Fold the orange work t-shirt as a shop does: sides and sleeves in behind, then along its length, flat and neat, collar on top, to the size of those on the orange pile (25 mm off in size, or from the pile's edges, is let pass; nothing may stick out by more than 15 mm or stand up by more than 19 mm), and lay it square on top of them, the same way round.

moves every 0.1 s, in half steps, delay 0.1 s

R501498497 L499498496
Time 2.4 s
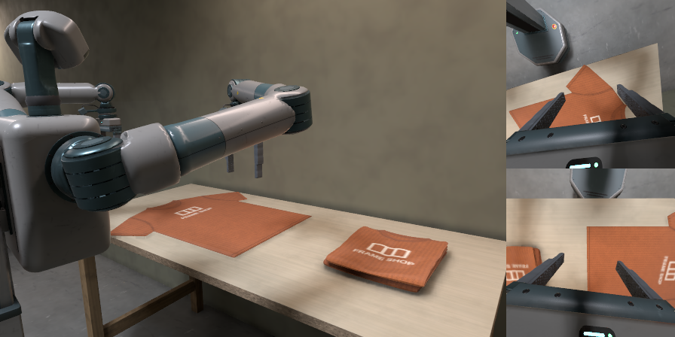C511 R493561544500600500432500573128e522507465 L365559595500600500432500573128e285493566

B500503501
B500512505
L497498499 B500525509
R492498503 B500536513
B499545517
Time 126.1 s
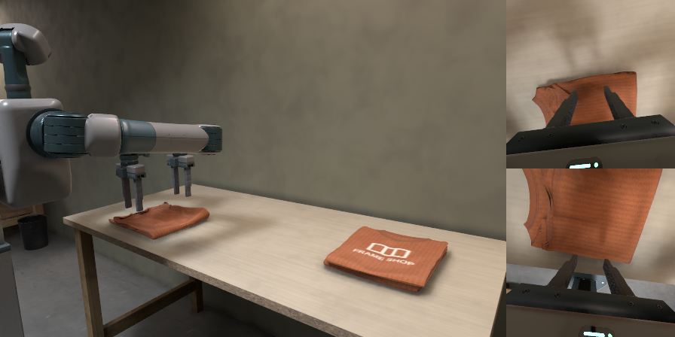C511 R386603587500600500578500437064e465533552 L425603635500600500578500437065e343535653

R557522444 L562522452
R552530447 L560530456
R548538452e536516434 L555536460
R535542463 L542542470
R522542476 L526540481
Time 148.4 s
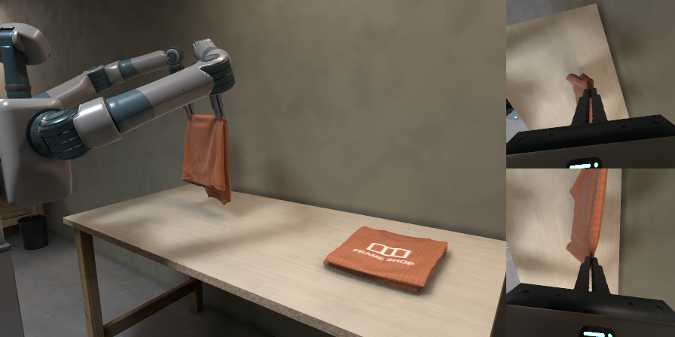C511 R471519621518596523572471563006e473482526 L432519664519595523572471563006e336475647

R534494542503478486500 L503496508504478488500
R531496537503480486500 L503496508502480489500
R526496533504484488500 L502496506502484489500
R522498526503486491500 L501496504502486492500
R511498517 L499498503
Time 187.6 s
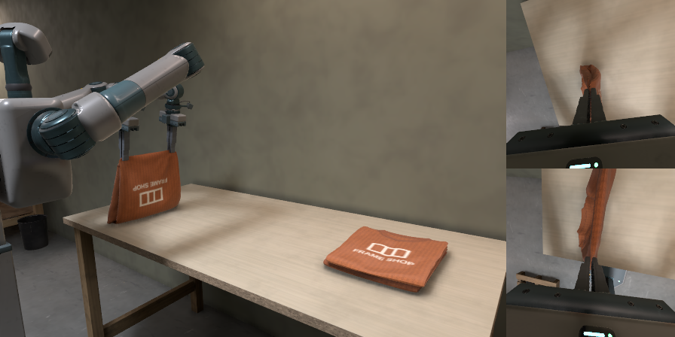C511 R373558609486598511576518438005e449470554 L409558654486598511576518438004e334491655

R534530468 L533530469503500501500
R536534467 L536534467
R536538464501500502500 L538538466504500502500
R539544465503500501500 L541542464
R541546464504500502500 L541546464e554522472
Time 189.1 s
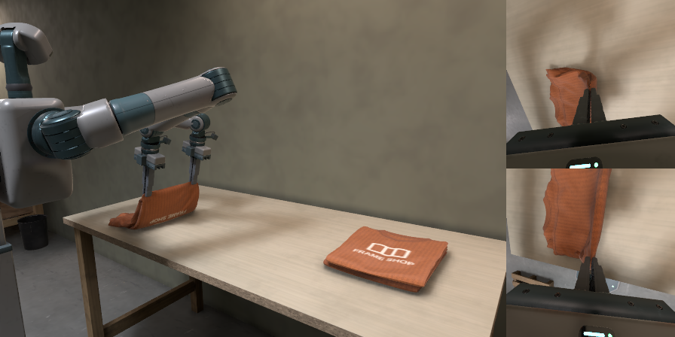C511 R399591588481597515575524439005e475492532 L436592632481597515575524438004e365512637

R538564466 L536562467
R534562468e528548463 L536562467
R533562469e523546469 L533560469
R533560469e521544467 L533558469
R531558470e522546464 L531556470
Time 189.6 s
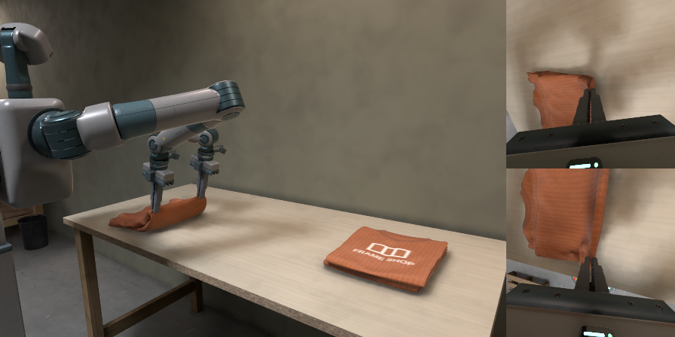C511 R407605581481597515575524439005e481502525 L444605626481597516575525439004e374521627

R529554471e519542466 L529554471
R527550475e517540467 L525550476
R524548478e515536471 L524548478
R521544481e511532476 L522544479
R519540481e511528476 L519540481
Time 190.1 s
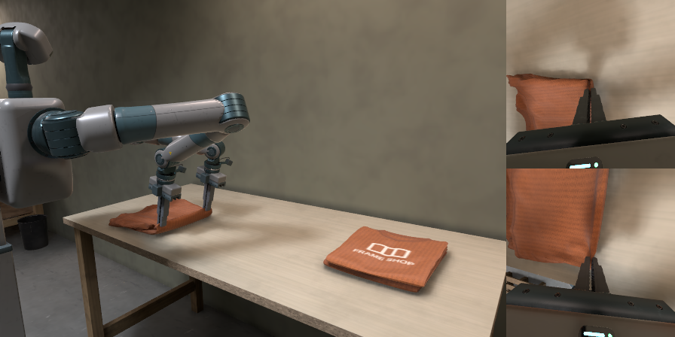C511 R414616576481597515575524439005e484511519 L450616620481597516575525438004e380530617

R518534484e510532475 L516532485
R515528486502500499500 L513528487
R508518490 L508518490
hold
hold
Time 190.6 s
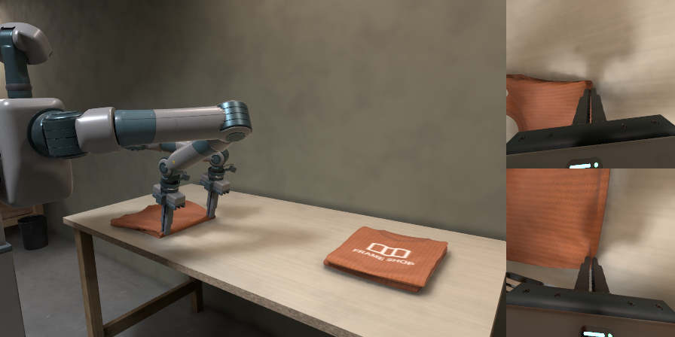C511 R417621573481597516575525439006e486516514 L453621618481597517575525439005e383534610

R499504498
hold
hold
R501502497497500499510 L499504496497500499510
R501502497497500499507 L501504494497500499509
R501498497 L502500496
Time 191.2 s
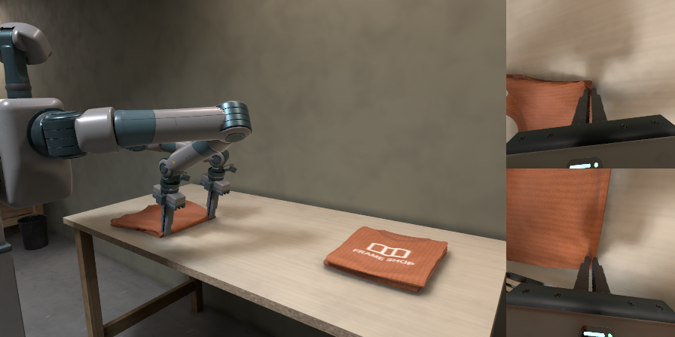C511 R417622573481597516575525439015e486516514 L453622618481597516575525439015e384535609

R499492496500500500508 L501490497499500498507
R501490494 L499488496
R503488493500500500513 L501486494499500498509
R506484494 L505484492500500500500
R507480493500500500506 L505480492500500500507
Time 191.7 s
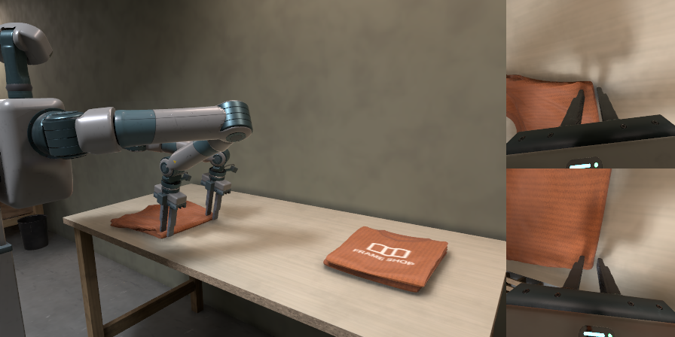C511 R418621572481597515575525439031e486515512 L455621617481597515575524438030e384534608

R504474495499500498500 L503472493
R499466496499500498505 L498466497499500498504
R496456501497500495500 L494454499497500495500
R494448502496500493500e493456514 L492446503496500493503
R491442504493500490500e486446530 L490440507495500492500
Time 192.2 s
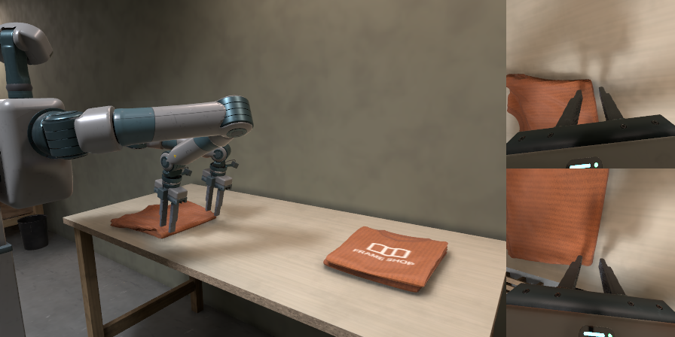C511 R419615571482597515575524439042e486511510 L456615616482597515575523438041e384531610

R486442507491500489503 L487440509492500491500
R474442515491500489500 L476442518491500489500
R460446526491500489500 L463446531488500489500e446462583
R441448541490500488500 L446448549487500487500e425462601
R423452555489500486500 L430450565487500487500e408464608
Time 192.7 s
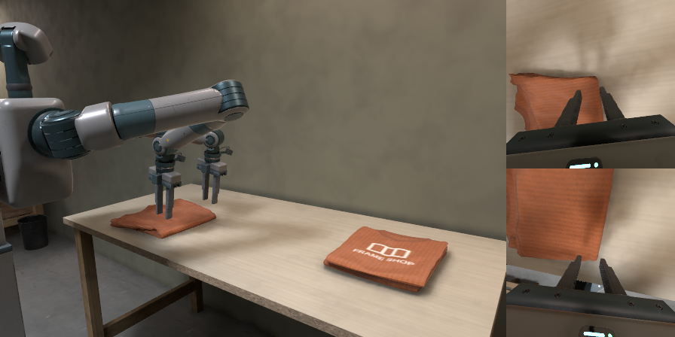C511 R414602575489599509577514437045e480498524 L452603620490599509576514437044e373520629

R412456562489500486500 L418454572489500486500
R404462565489500486500e409462638 L414460577490500488500
R406470564491500489500e404466624 L415470575491500489500
R409480562492500491500 L418480572490500492500
R414488558493500493500 L422486570491500494500
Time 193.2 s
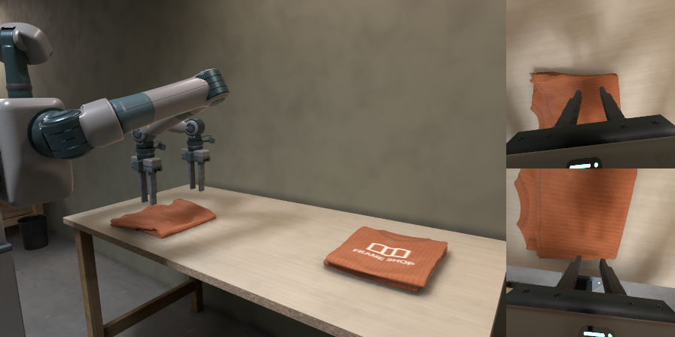C511 R396594588499600501577501437045e461489553 L435594636500600502577501436044e350515650

R417492559496500493500 L423490569493498493500e410500556
R417494559496500493500 L425492568494500494500
R417494559497500495500 L425494568494500494500
R417494559497500495500 L426494565495500496500
R420496557 L426496565
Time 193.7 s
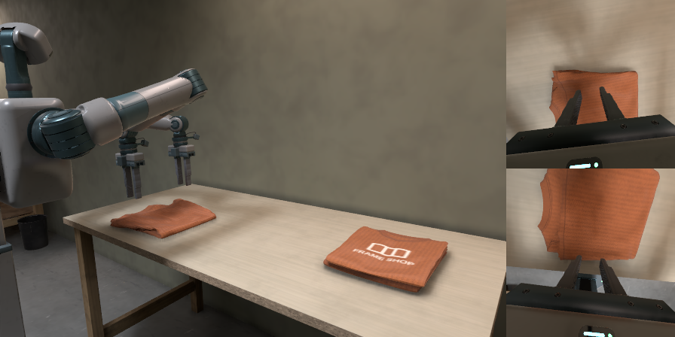C511 R378593601504600496577494437045e442489570 L419593651505600496577494437044e330515661

R422496556498500497500 L427496564498500497500e423506529
R428498551 L432498561498500497500e427502524
R449498536 L454498542
R472498516
L494496502
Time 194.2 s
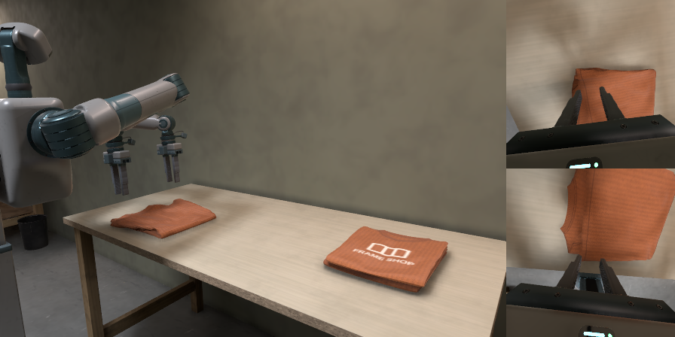C511 R364593612507600494577491437045e428491579 L406593663507600495577491437044e316516666

hold
hold
L499498498
R498504497 L498504497
R497514495 L497514495501500502500
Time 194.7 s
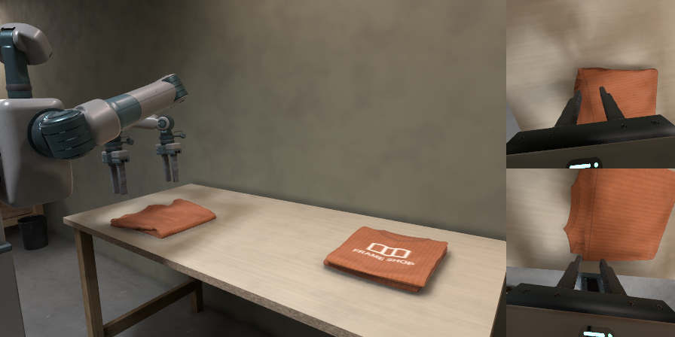C511 R363592612506600495577492437045e428491579 L405593663507600495577491437044e316515666

R493528490499500498500 L496528491502500503500
R491542487 L493540486504500507500
R489554483 L490552485504500507500
R488562482 L487560484507500507500
R485566481 L487566484506500506500
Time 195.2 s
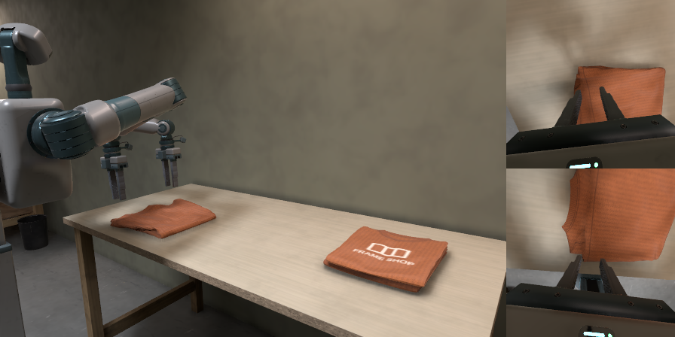C511 R362600610507600494577491437045e426497582 L404600662504600497577495437044e318520665

R486568483e480540518 L489566483506500506500
R487564484e484542515 L490566485
R492562488e481540515 L491560487502500503500
R496556491502500499500e486540511 L493556490
R497550492 L496548493
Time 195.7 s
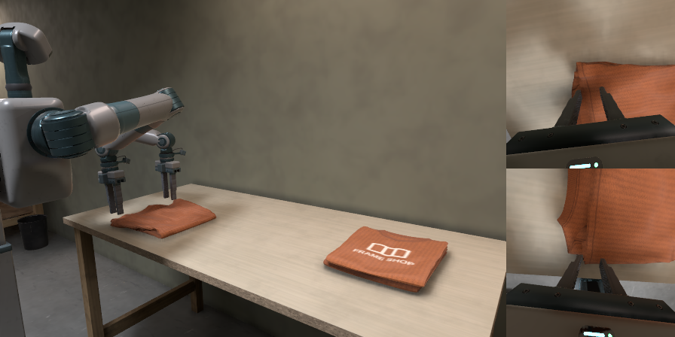C511 R359615608507600494577490437045e422505585 L402614659500600499577500437044e319527665

R497542492 L496542493
R497534495500500500500e502544503 L497534495
R499526496e510546501 L499524496e505514497
R501520497e515546497 L499518496e509510496
R501512497e512534497 L501510497e508502497
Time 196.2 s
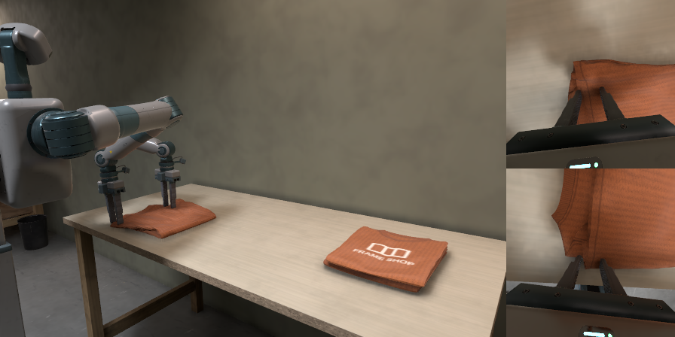C511 R359623607508599494577490437045e422513586 L401623658500600500577500437044e320530664

Le508506497
L499504498
hold
hold
hold
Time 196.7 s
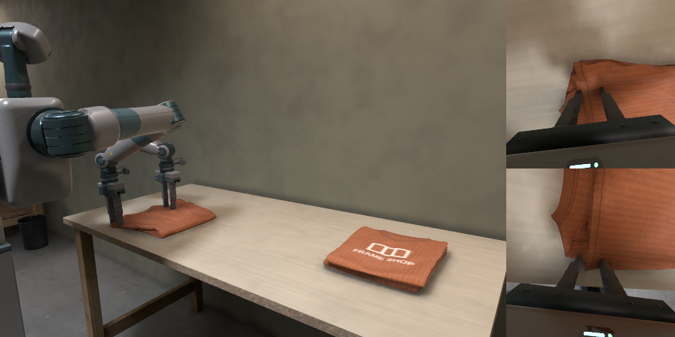C511 R359623607508600495577491437044e423515586 L401623658500600500577499437044e320531664

R501506494498500501497 L499504496501500502497
R502504492498500501494 L501502494501500502494
R502504489 L502502496
R504504488499500498495 L502502496501500502496
R504504488 L503502493
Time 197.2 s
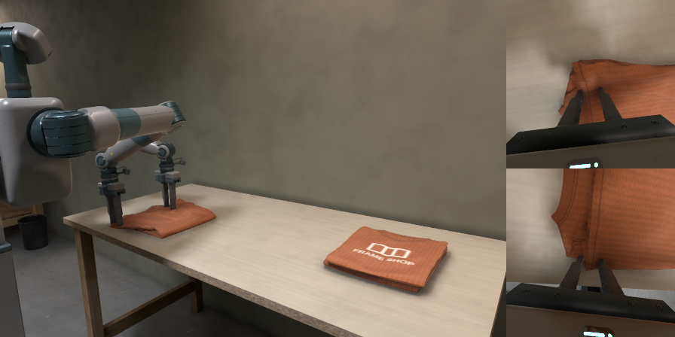C511 R359623606507600495577491437034e424515585 L402623658500600500577499437034e321531664

R505502490499500498496 L503502493501500502496
R505502490 L505502492
R506502491497500499496 L504502495501500502496
R506502491 L505502492
R507502493498500501495 L503502493501500502496
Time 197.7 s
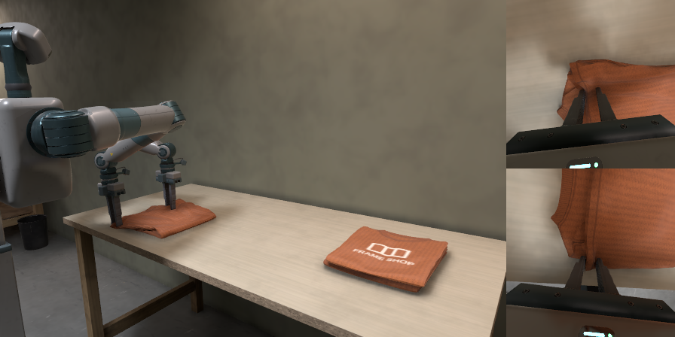C511 R360623605508600494577490437027e424514585 L403623657500600500578500437026e321531663

R507502493500500500500 L505502492
R507502493500500500496 L504502495500500500496
L506502494
R506500494500500500496 L504502495500500500495
R505500492 L505502492
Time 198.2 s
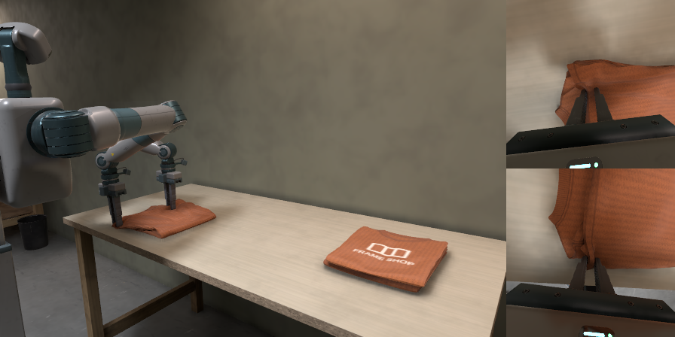C511 R361624604508600494577490437018e425514585 L403623657500600500578500437018e322531663

R506502491500500500493 L506502494501500502493
R508502490500500500493 L506502491501500502493
R509502492 L507502493
R507502493
L506502494
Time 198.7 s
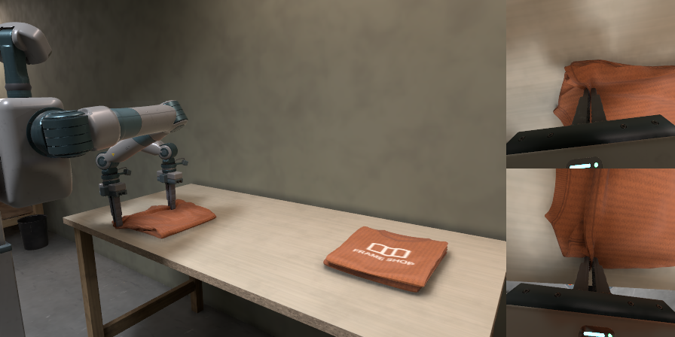C511 R362624603508600495577490437008e426514584 L405623656500600500578501437005e324531663

hold
hold
hold
R502494496 L501494494
R504484495501500502500 L503486493
R504472495502500503500 L504472495
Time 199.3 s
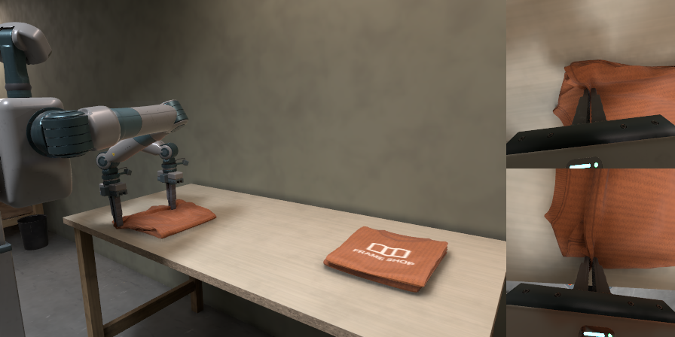C511 R362623603508600495577491437006e427513584 L405623655499600500578501437005e324531663

R505460492504500507495 L506460494
R505452492504500507500 L506450494
R505448492504500507500 L505448492
R504448495504500507500 L505448492e503472501
R504452495504500507500 L503452493e503472501
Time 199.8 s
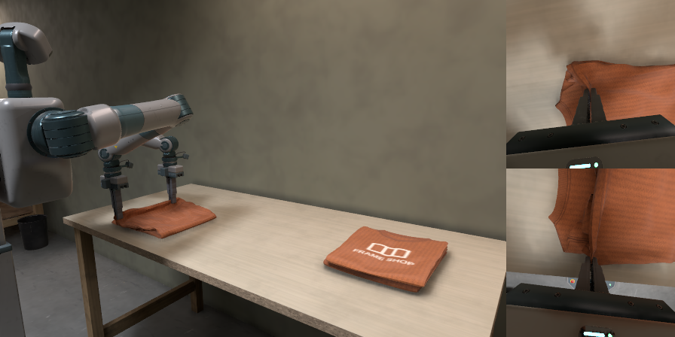C511 R363613602503600498578496437004e433507580 L406613654500600500578500437005e324526663

R504460495 L504458495e504476499
R504468495503500505500 L502468496e506484498
R502480496 L502480496
hold
L501496497
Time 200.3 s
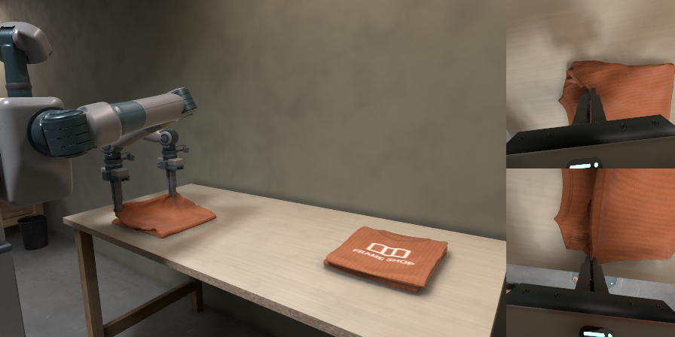C511 R364608602500600500578500437004e436503578 L407608654500600500578501437005e324522663

hold
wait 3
R502498496 L501498497
hold
L502498496
hold
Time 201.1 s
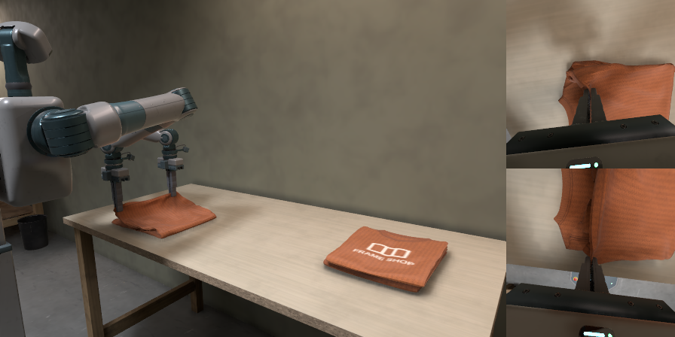C511 R364608602500600500578500437004e436503578 L407607654500600500578501437005e324522663

hold
hold
R503482493 L503482493
R508466490 L508466490
R515448486 L515448486
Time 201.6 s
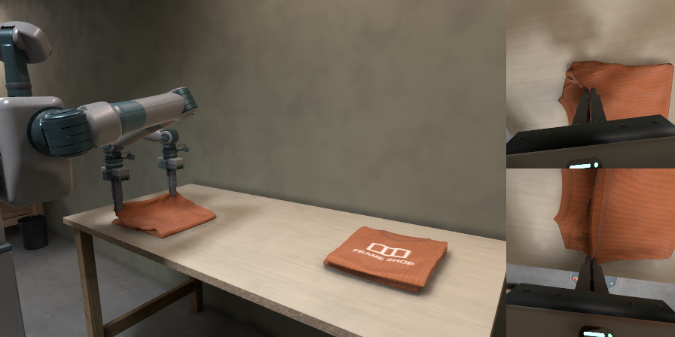C511 R365605601500600500578500437004e437501577 L407605654500600500578500437005e325520663

R521440481 L520438480
R526434478 L525432476
R530430476 L529428474
R534428471 L532426472e531460485
R535428470e536446453 L534428468e537460480
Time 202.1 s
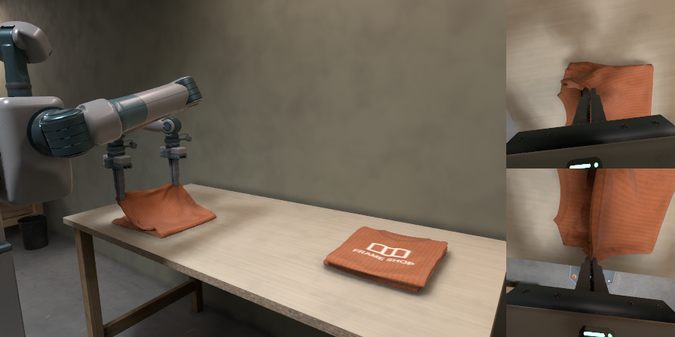C511 R370592597500600500578500437004e444492570 L413592649500600500578500437005e329513661

R539430465e540450448 L539430465e541462475
R541434464 L540434462e544468476
R541442461 L541440461e547474474
R541446464 L543446463e545476473
R538454466 L538454466e539478475
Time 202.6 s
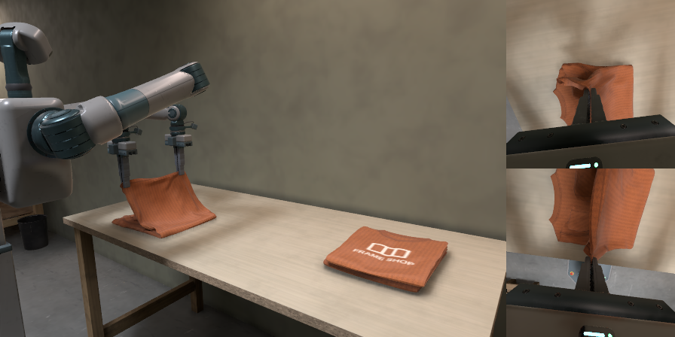C511 R379578590500600500578500437004e452482559 L421578642499600500578501437005e338506656

R531462470 L534462471
R520476480 L520474480
L510486489
hold
L499498498499500498500
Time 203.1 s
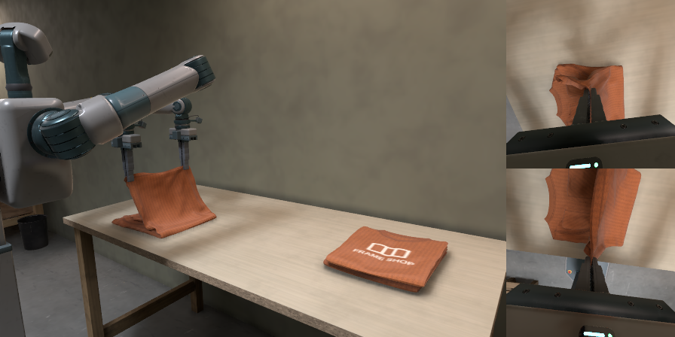C511 R383574586500600500578500437004e456479553 L426574638499600500578501437005e342503653

hold
hold
hold
hold
B500496500
B500486500
